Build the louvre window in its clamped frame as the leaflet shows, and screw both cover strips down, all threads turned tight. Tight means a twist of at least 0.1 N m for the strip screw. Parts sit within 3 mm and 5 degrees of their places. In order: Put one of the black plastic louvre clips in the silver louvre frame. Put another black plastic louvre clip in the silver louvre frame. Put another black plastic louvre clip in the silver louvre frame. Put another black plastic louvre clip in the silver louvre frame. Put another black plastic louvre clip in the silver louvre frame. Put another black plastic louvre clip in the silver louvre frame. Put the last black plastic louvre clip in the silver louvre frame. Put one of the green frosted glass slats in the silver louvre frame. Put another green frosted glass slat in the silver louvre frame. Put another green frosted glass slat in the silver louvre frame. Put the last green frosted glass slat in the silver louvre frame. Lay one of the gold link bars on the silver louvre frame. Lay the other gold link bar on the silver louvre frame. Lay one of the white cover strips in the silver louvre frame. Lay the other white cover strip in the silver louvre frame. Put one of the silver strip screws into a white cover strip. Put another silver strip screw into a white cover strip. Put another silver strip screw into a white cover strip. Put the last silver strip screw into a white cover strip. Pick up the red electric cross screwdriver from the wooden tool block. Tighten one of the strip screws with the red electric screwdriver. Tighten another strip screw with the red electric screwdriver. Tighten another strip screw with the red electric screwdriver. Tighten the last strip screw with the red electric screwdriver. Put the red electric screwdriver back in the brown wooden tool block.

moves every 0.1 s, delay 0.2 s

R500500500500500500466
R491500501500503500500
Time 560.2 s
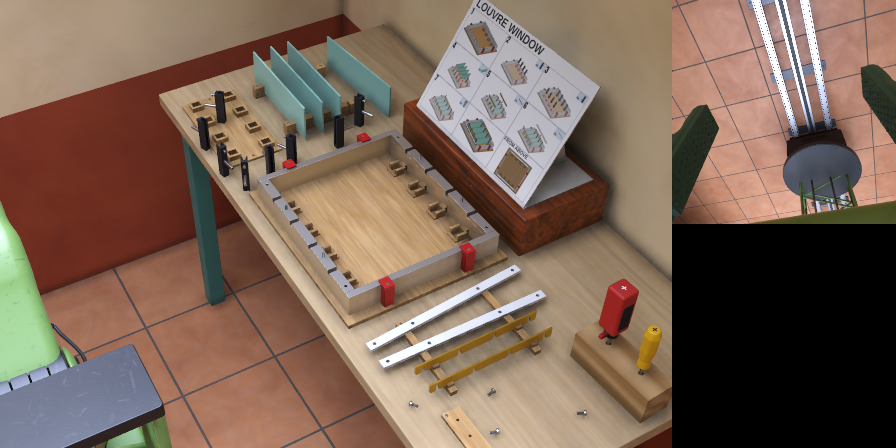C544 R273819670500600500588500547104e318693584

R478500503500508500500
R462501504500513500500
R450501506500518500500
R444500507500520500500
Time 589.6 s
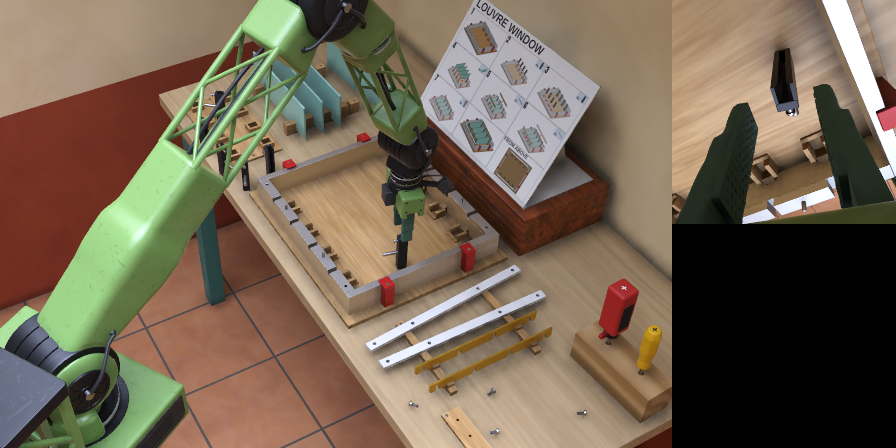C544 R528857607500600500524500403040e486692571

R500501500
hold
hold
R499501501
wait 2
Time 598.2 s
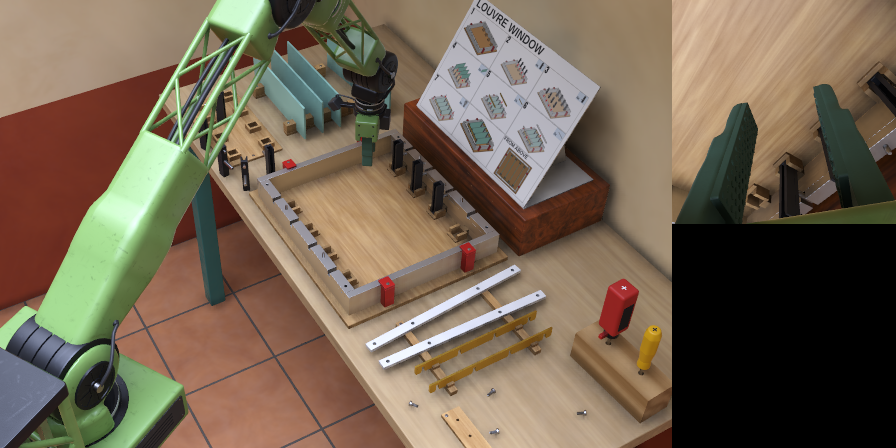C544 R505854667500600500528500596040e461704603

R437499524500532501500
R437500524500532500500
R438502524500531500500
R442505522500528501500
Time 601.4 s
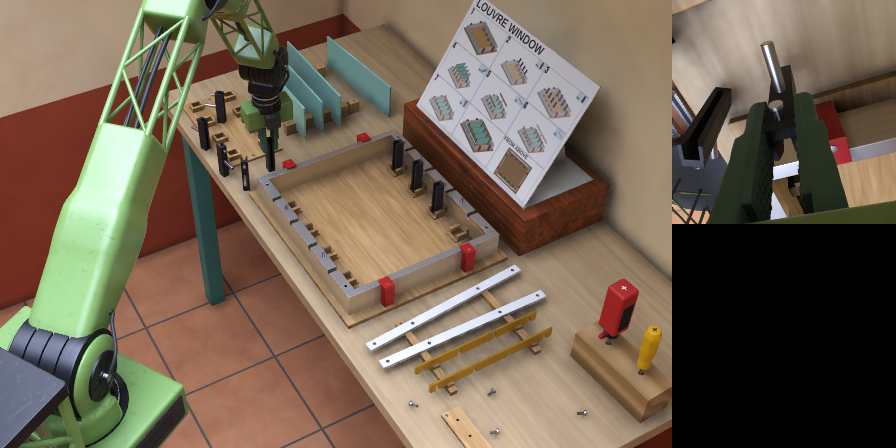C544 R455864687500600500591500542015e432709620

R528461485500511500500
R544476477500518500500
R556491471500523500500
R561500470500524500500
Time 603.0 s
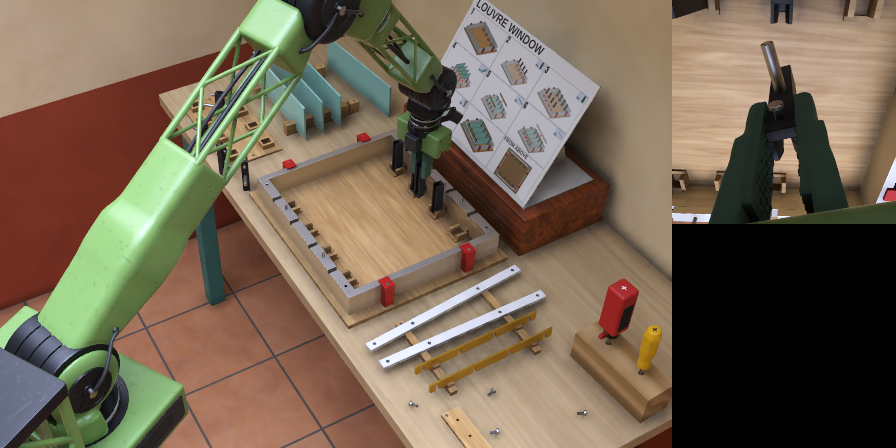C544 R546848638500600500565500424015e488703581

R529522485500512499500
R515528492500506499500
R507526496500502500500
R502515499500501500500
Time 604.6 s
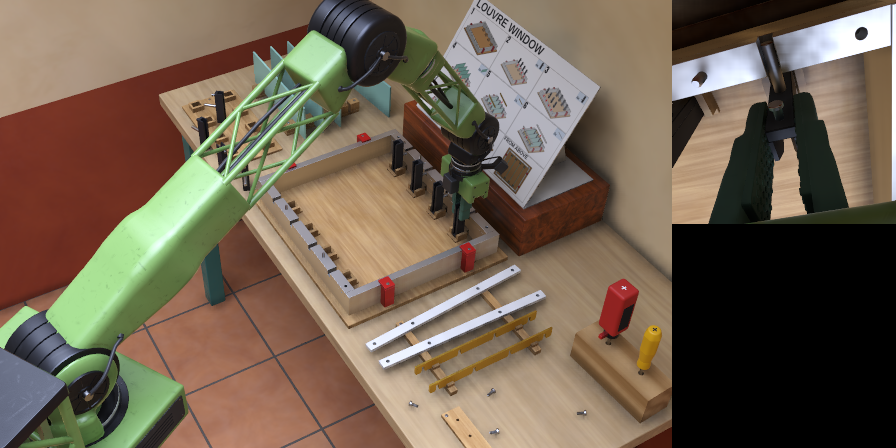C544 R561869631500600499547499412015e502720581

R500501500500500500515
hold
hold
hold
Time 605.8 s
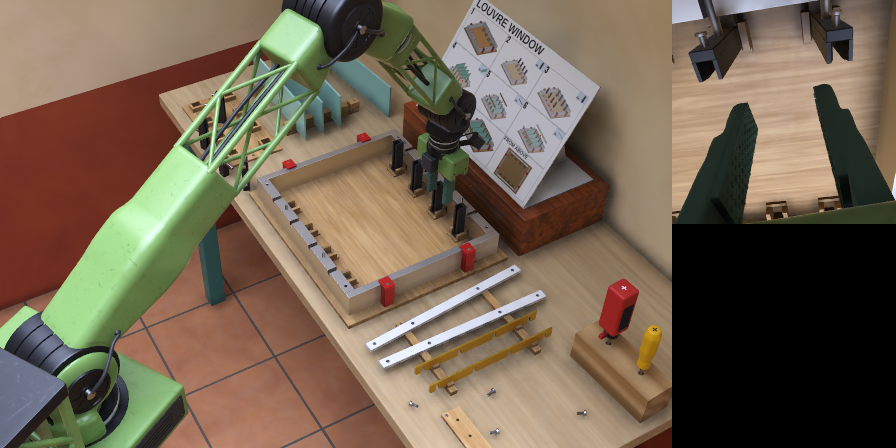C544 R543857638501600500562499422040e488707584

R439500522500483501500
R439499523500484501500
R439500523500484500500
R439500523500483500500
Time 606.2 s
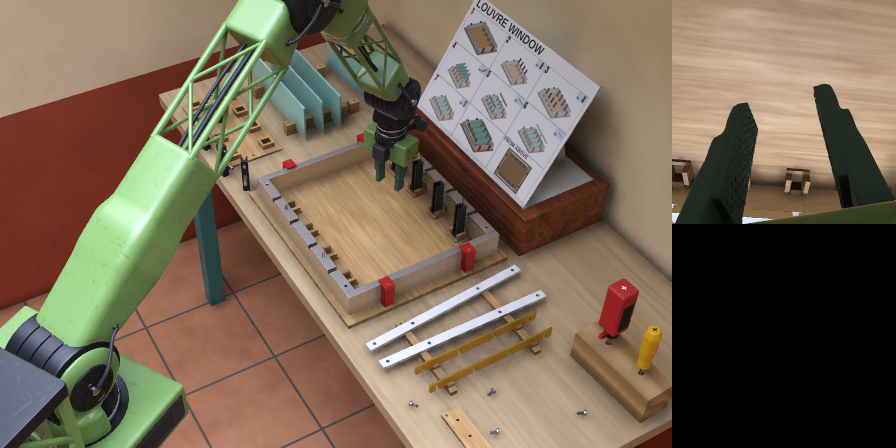C544 R516857648500600500580500440040e473701593

R440500522500483501500
R440500522500484501500
R439500523500484500500
R439500523500483500500
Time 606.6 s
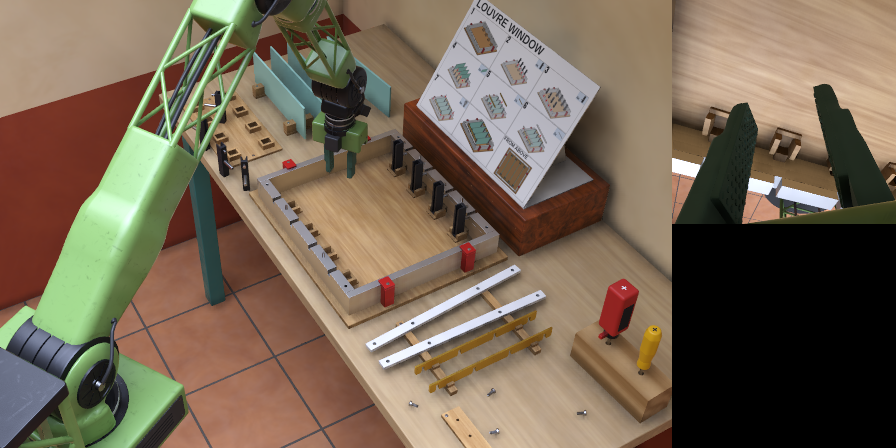C544 R489857658501600500592500462040e456698601

R440500522500483501500
R440500522500484501500
R440500522500484500500
R442500522500484500500
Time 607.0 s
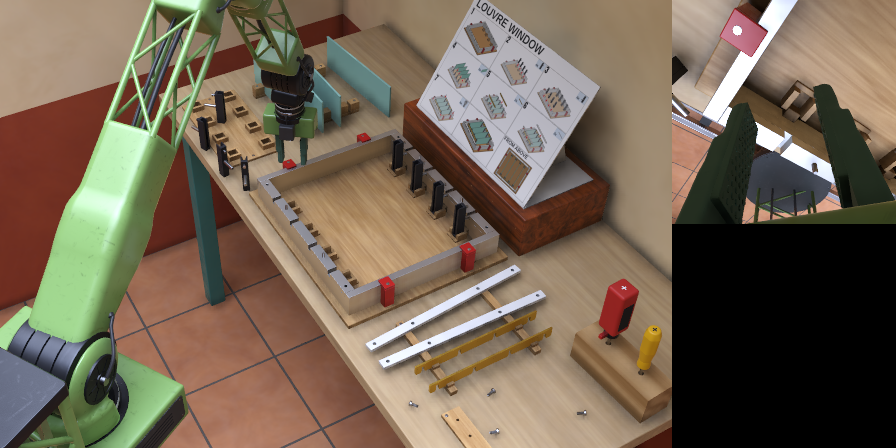C544 R463857668500600500599500487040e438697609

R453504518500487501500
R469510512500491501500
R484511506
R494506502
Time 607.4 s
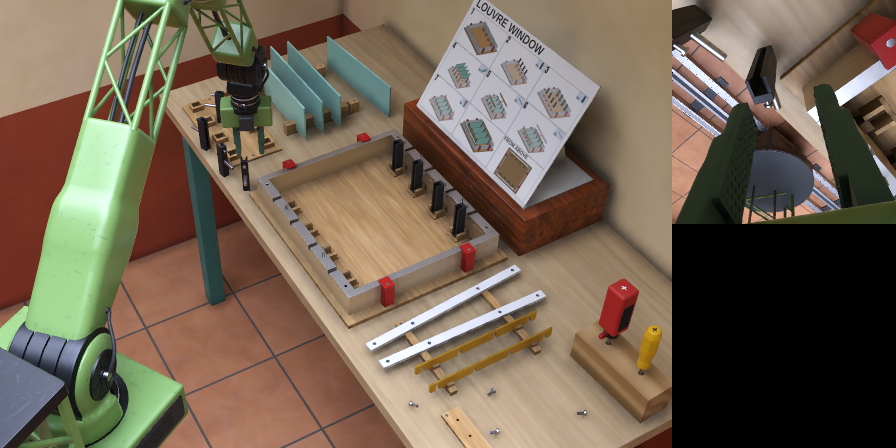C544 R442859676500600500600500506040e425699615

hold
hold
R500500500500499500500
R500501500500499500494
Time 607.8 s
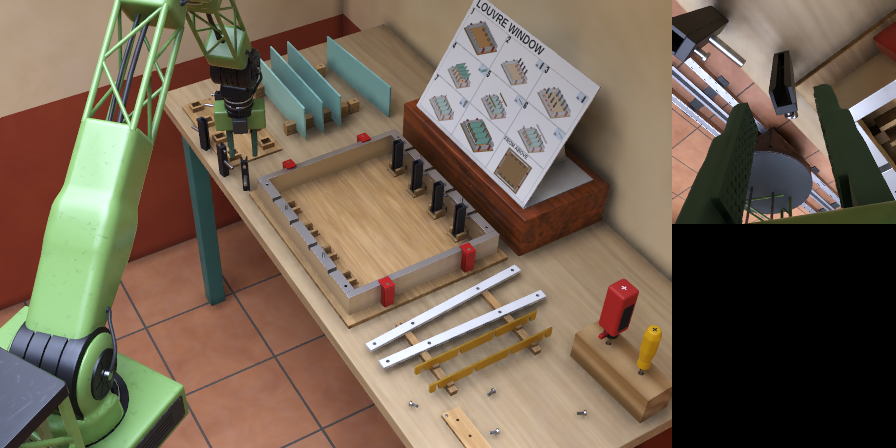C544 R441860676500600500600500507040e424700616

R500511500
R500522499500501500500
R500526500
R500523500500501500466
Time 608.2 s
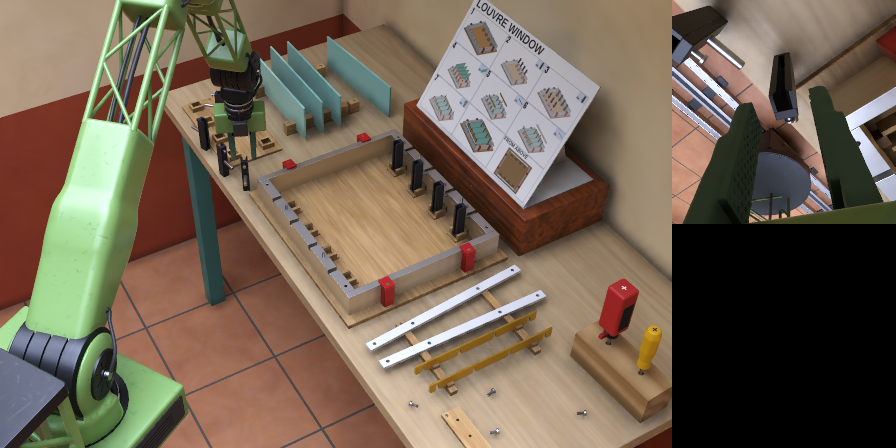C544 R441865676500600500600500507034e424703618

R500513500
R500505500
hold
R500499500
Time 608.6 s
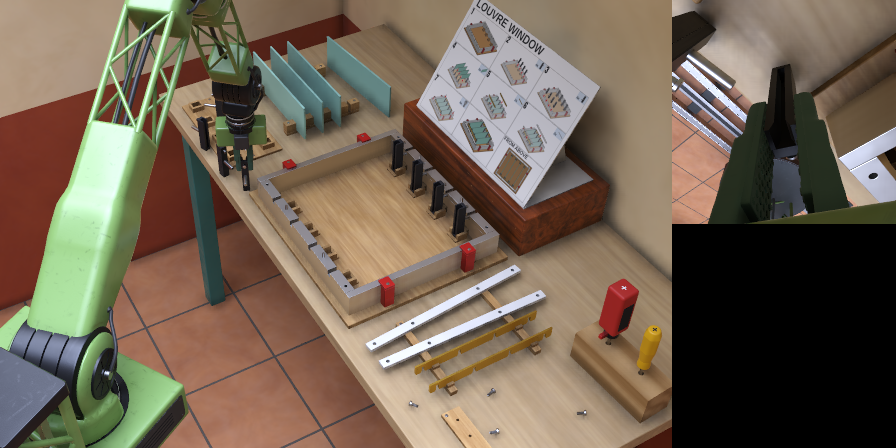C544 R441871676500600500600500506015e425708621

R500489500
R500481500
R500485499
hold
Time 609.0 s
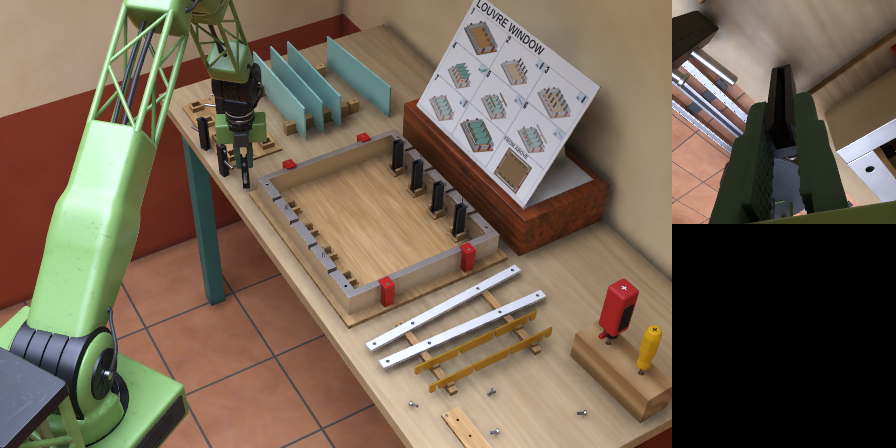C544 R441867676500600500600500506015e425704619

hold
hold
R500484501
R502468499500501500500
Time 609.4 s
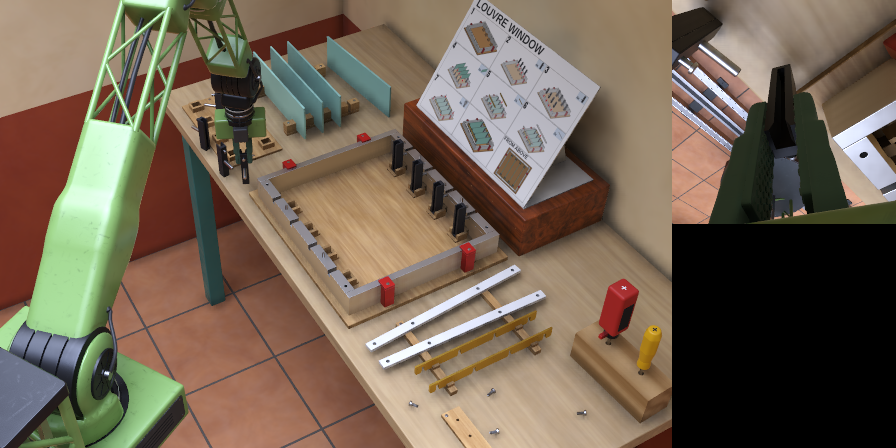C544 R441866676500600500600500506015e425704619

R509457489500508500500
R520460478500517500500
R532475465500526500500
R540491456500534500500
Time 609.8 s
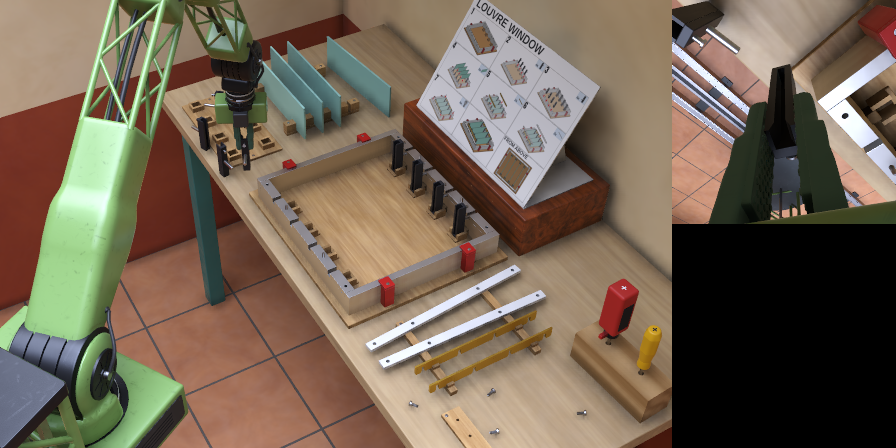C544 R445850671500600500600500493015e426691609

R544500453500538500500
R544500452499538500500
R543501453499537500500
R541506456500535500500
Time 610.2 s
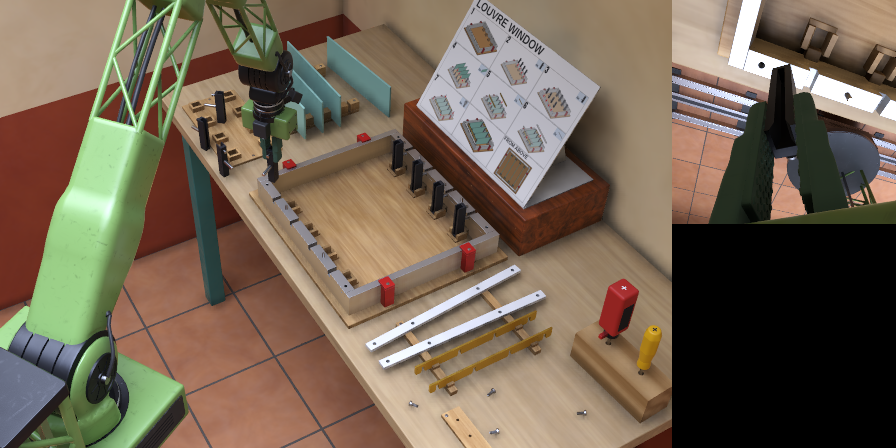C544 R463848651500600500582500442015e439685598

R532515465500527500500
R521523477500518500500
R511528489499509500500
R505525494499504500500
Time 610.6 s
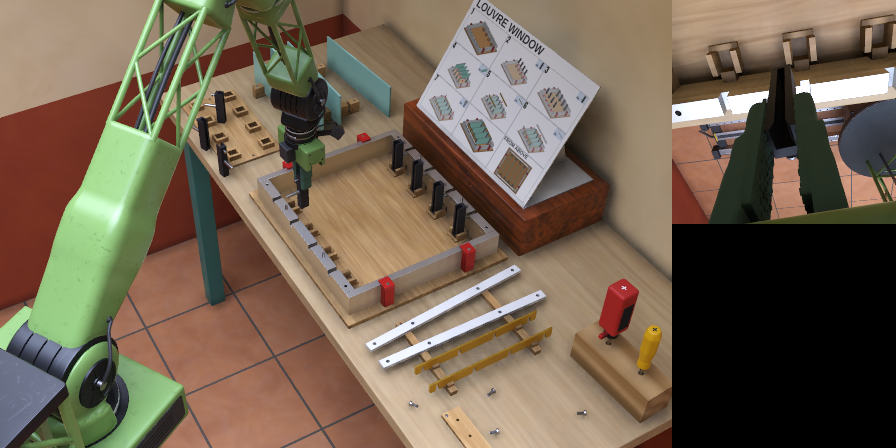C544 R477854636500600501551501414015e452686592

R501514498
R500505500
hold
hold
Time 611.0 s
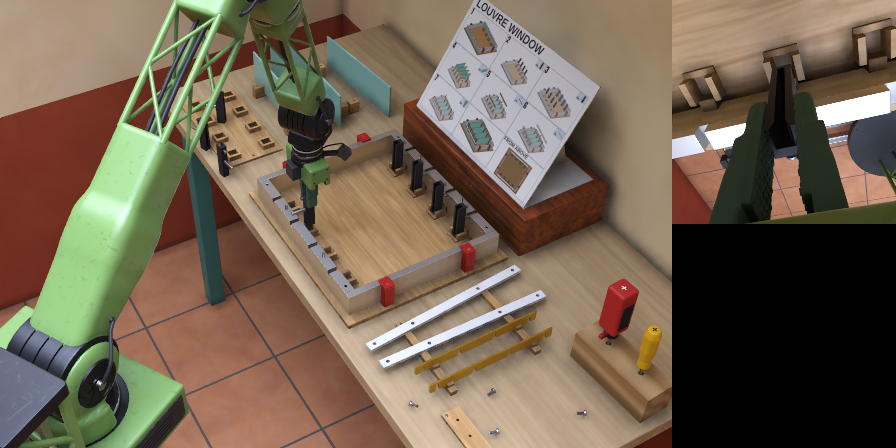C544 R479861634500600500548500412015e455691596

R500507500
R501513500
R501514500
R499511500
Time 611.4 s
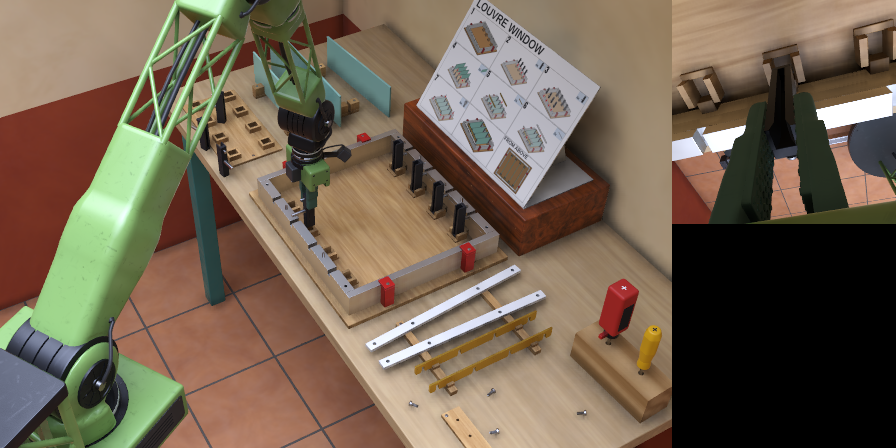C544 R479864634500600500548500412015e456693597

R499509500
R500508500
R500504500
R500501500
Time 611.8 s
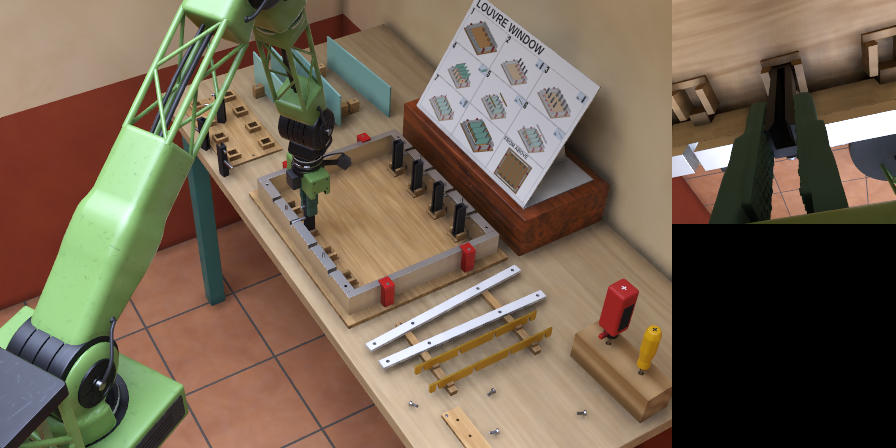C544 R479868634500600500548500412015e457697599

hold
hold
R500500500500500500515
hold
hold
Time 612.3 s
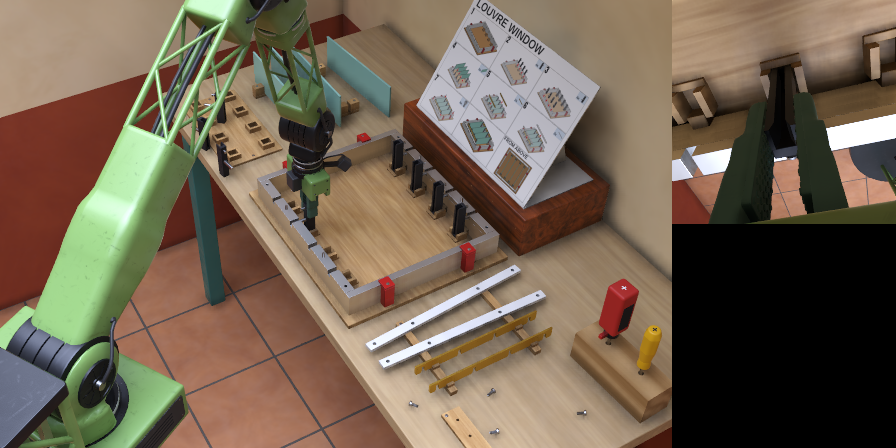C544 R479868634500600500548500412015e458697599

hold
hold
hold
R500492500
R500477500
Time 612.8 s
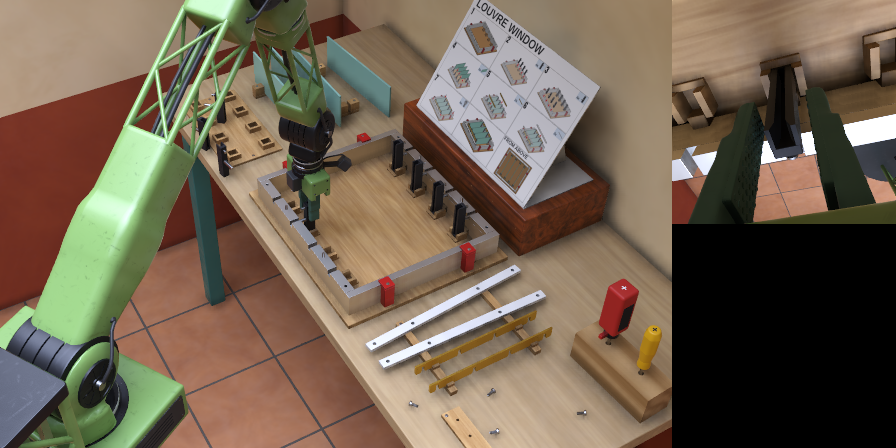C544 R479868634500600500548500412030e458697599

R493466506500494500510
R482466518500484500500
R472476530500474500500
R465490537500466500500
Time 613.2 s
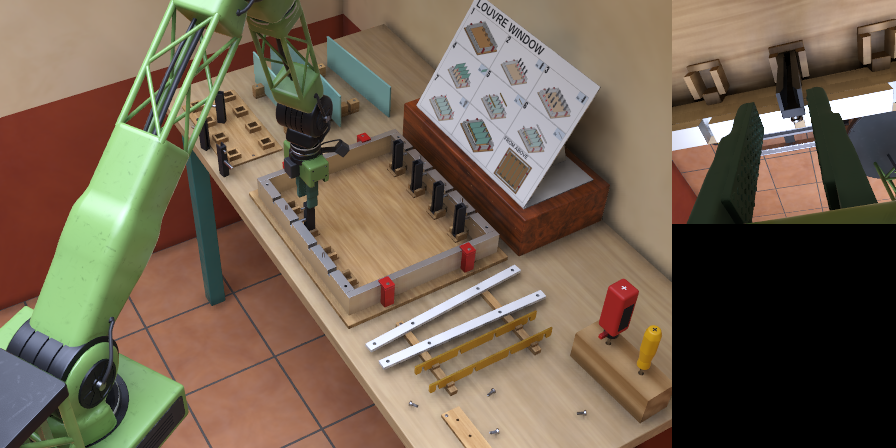C544 R475856638500600500558500418040e451688595

R461498541500463500500
R459501543500462500500
R459500542500462500500
R459500542500462500500
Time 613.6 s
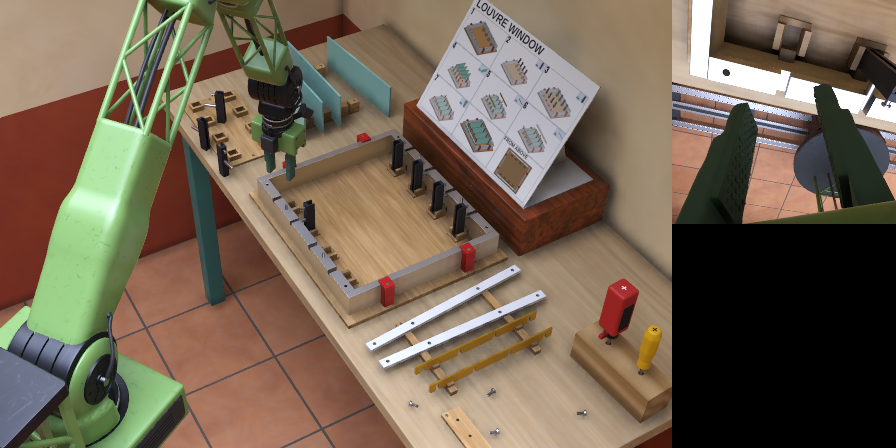C544 R459853655500600500592500460040e437689603

R460500543501462500500
R460500543501462501500
R460502542500463501500
R460503541500463500500
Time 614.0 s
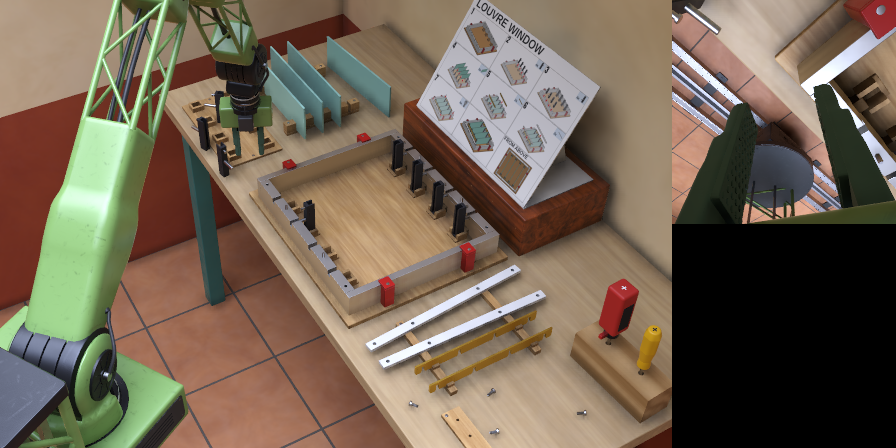C544 R441853674500600500598500518040e423694612

R467508534501470500500
R480518520501482500500
R493519509501492500500
R498510502
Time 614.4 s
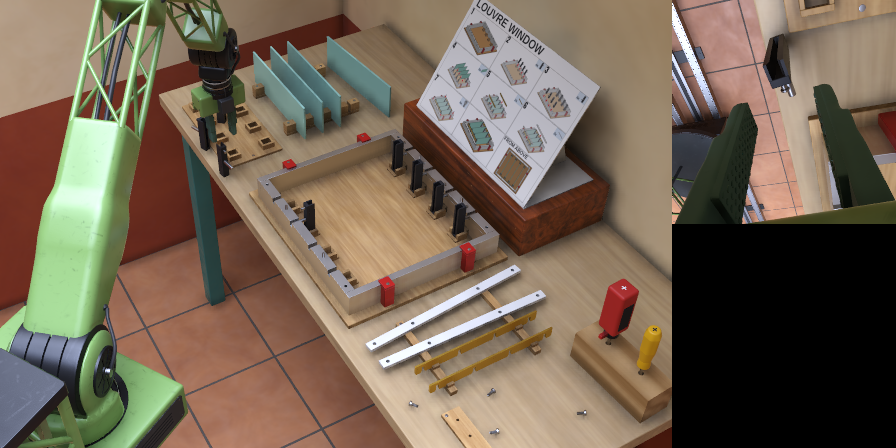C544 R427858689500600500582500558040e414702620

R500501500
R500499500500500500500
R500500500
hold
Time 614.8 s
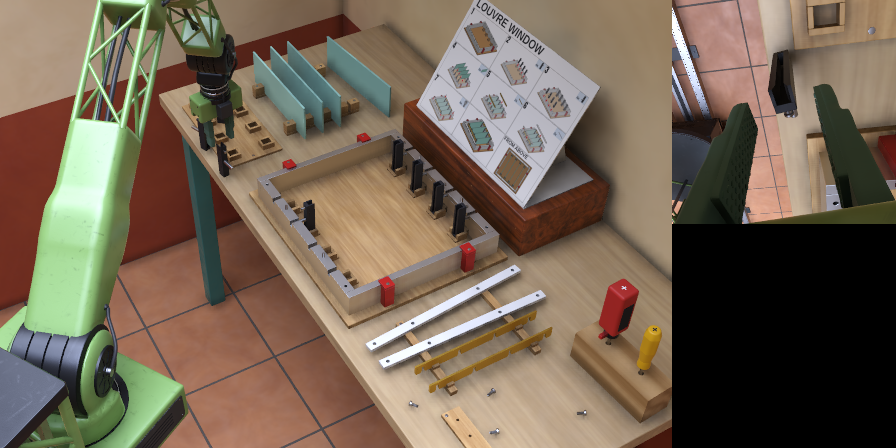C544 R427860689500600500580500559040e413704621

R500506500500500501494
R500517500
R500525500500499500500
R500526500
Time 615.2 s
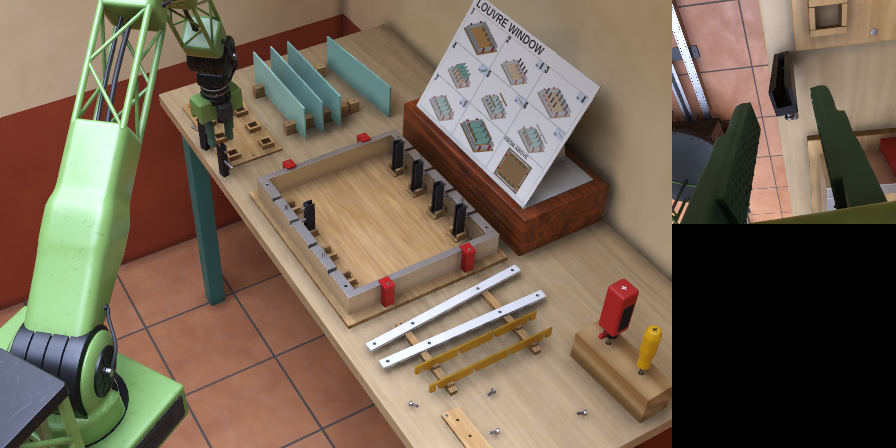C544 R427863689499600500580500560034e414706623

R500519500500500500466
hold
hold
hold
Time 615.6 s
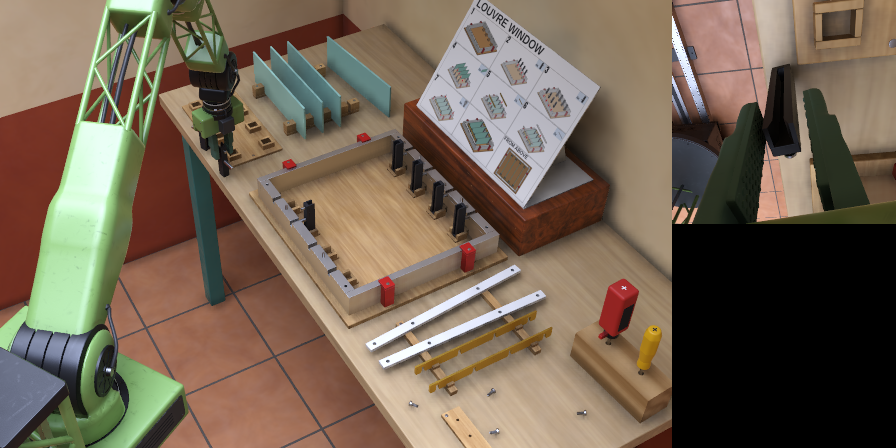C544 R427871689500600500580500560016e415712626

hold
hold
R500495500
R500485500
R500482500
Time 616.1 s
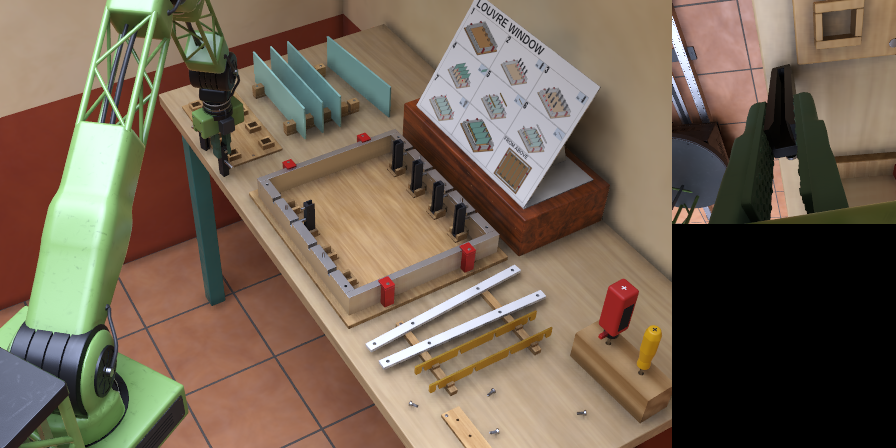C544 R427871689500600500580500560015e415711626

R500490500
R500498500
hold
hold
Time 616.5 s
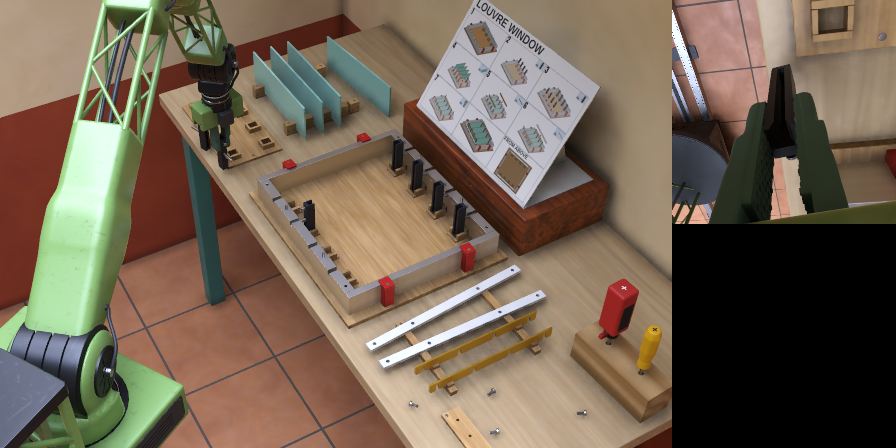C544 R427866689500600500580500560015e414708624

hold
R500485500
R500468500
R503453496500502500500
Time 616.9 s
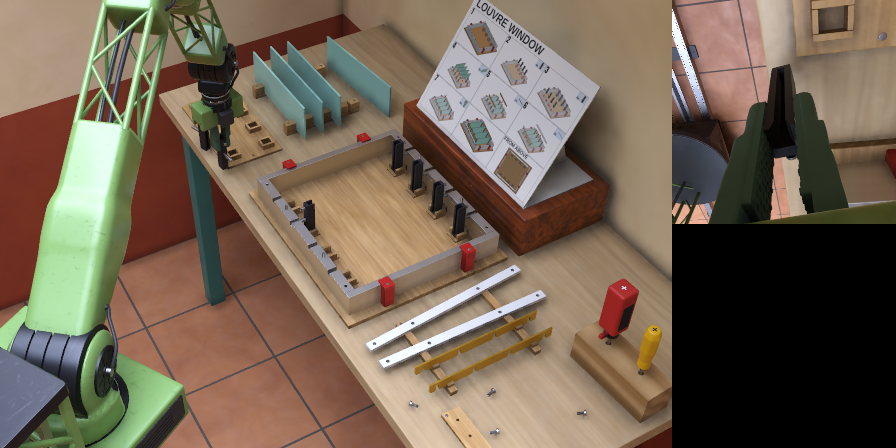C544 R427865689500600500580500560015e414706623

R508450491500507500500
R521461475500517500500
R534477460500526500500
R542491453499531500500
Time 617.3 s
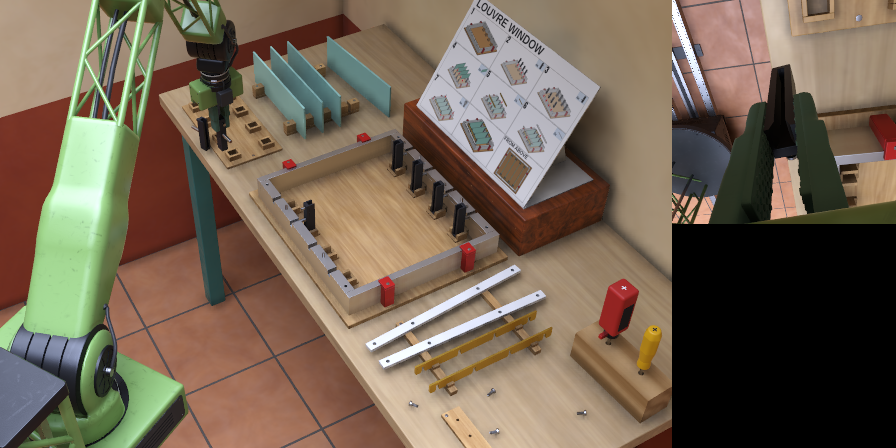C544 R429845686500600501585500553015e415691612

R542497451499533500500
R542500451500533500500
R542500450500533500500
R542500450499534500500
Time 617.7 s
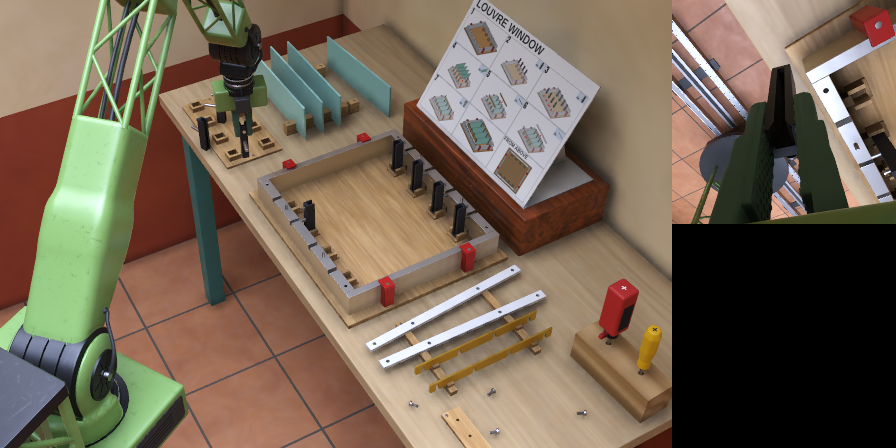C544 R447842665500600501600500508015e428683600

R542500450499534500500
R543500451499533500500
R543500451499533500500
R542501451500533500500
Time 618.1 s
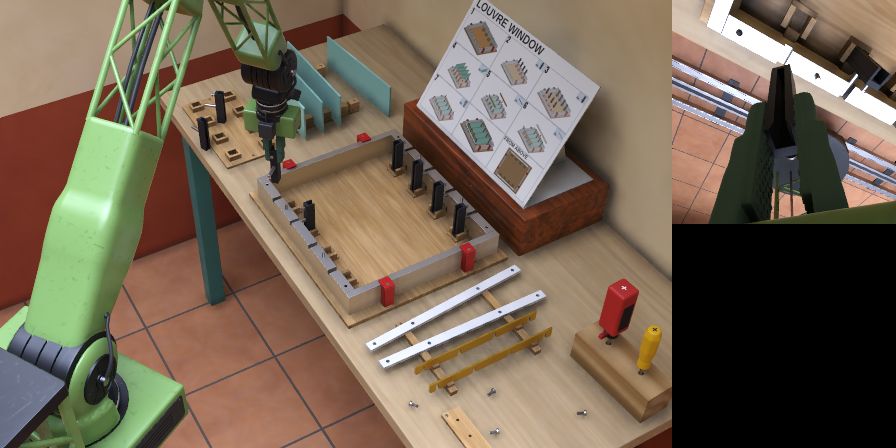C544 R465842643500600501591500458015e442678589

R541503453500531500500
R533510461499525500500
R524520472499519500500
R514529485500511499500
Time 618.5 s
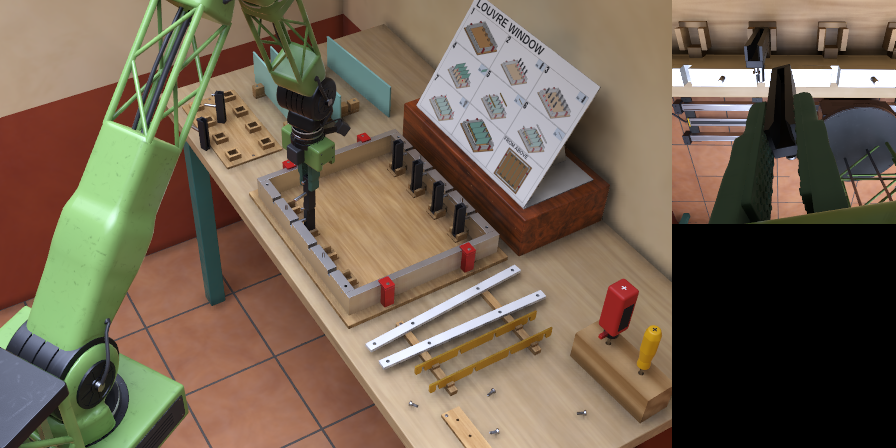C544 R483843622500600501561501421015e456676579

R507532493500505499500
R501530497
R500526499
R500515500
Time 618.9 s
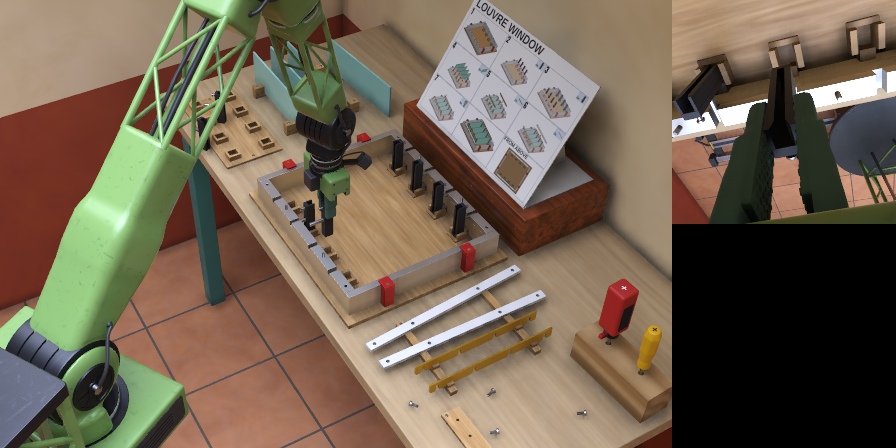C544 R489855616500600500548500412015e464685583

hold
hold
hold
hold
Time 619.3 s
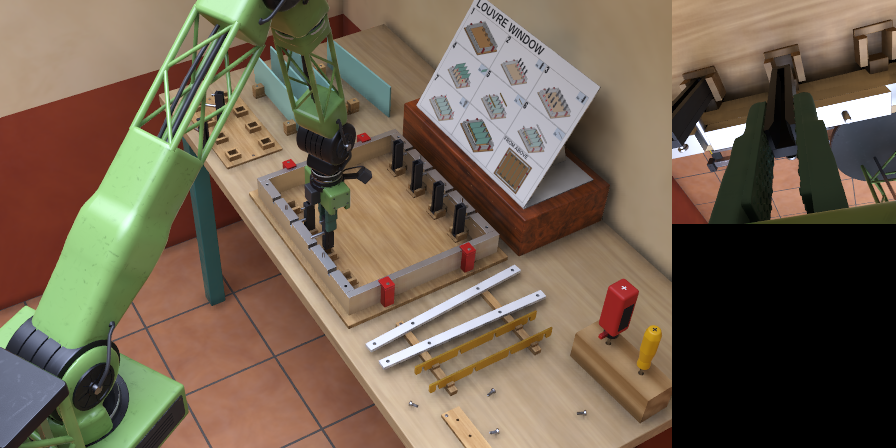C544 R489861616500600500548500412015e466688585

R500507500
R501514500
R501515500
R499510499
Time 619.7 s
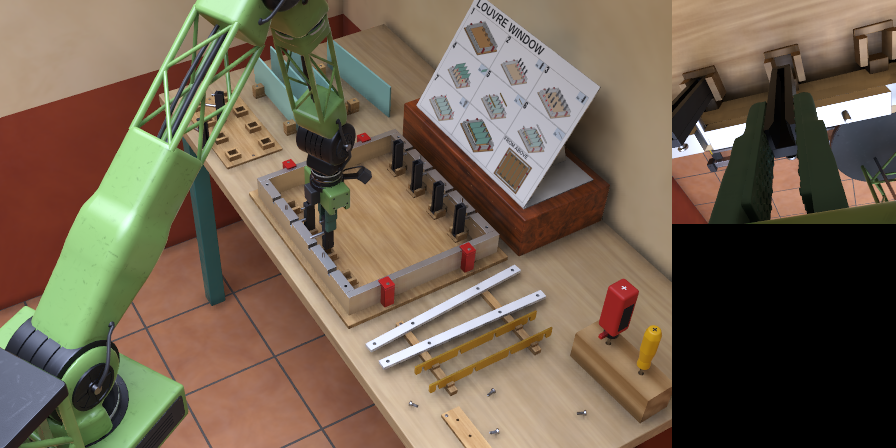C544 R489863616500600500548500412015e467691587

R499508499
R500509500
R500506500
hold
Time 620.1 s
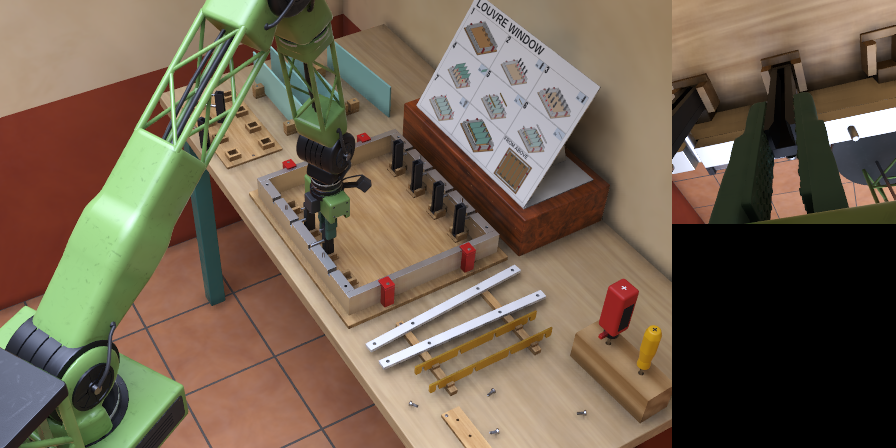C544 R489868616500600500548500412015e469694589

hold
hold
R500501500500500500515
hold
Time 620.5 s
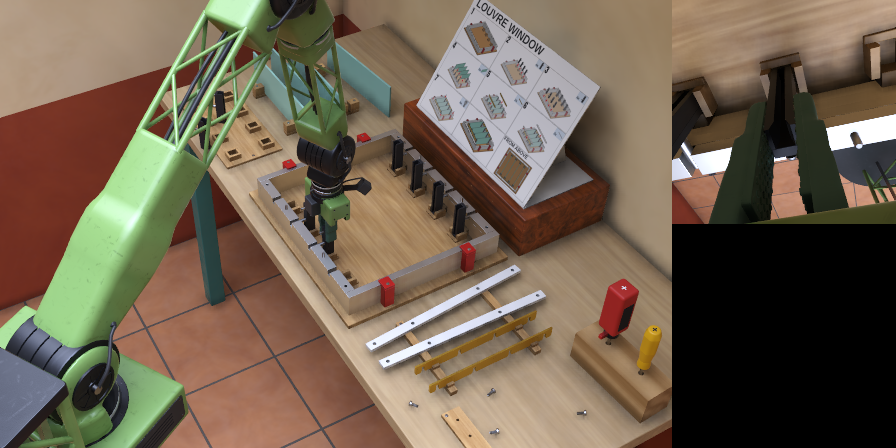C544 R489868616500600500548500412015e469694589

R500500500
hold
R500491500
R500476500
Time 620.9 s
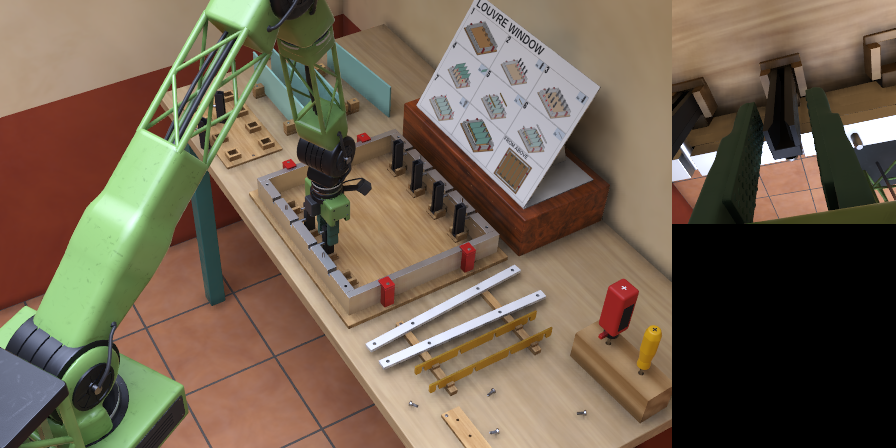C544 R489869616500600500548500412030e469694589

R495466509500496500510
R488466526500488500500
R480477544499481500500
R475490555499475500500
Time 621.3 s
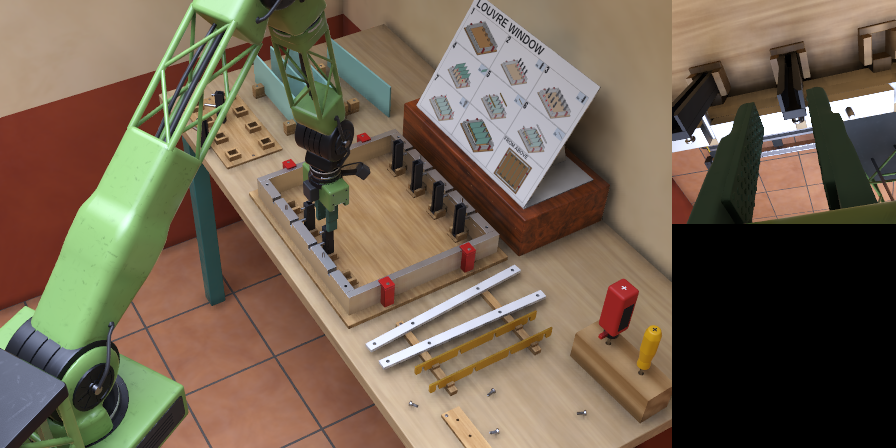C544 R486856621500600500555500417040e461686586

R472499561500472500500
R471501562500472500500
R471499562500472500500
R471501562501472500500
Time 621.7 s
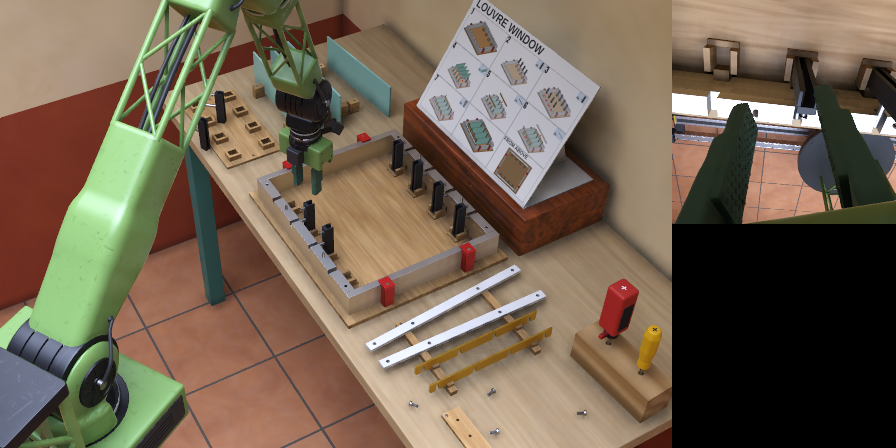C544 R475853646501600499584499445040e448689597

R471501562501472501500
R471500561500472501500
R472500562500472500500
R471501562501472500500
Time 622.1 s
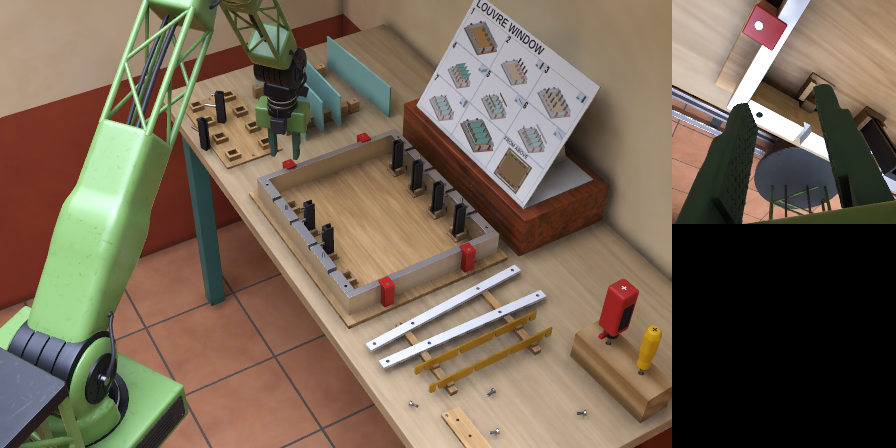C544 R462853674500600499599500485040e437697610

R471500562501472500500
R472501562501472500500
R472501561501472500500
R472500560501472500500
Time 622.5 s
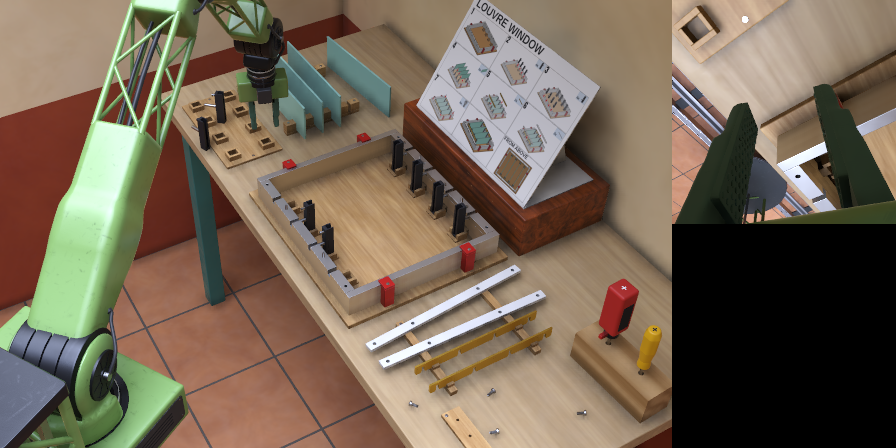C544 R450854701500600499596500528040e427709622

R476500552501476500500
R482501539501483500500
R489500524501490500500
hold
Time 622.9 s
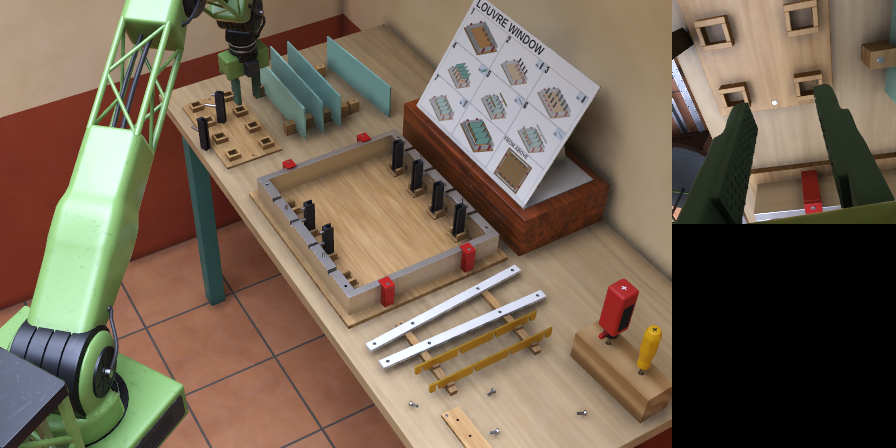C544 R439854724500600500580500560040e419723632

R500500501500499501500
hold
hold
B498496504
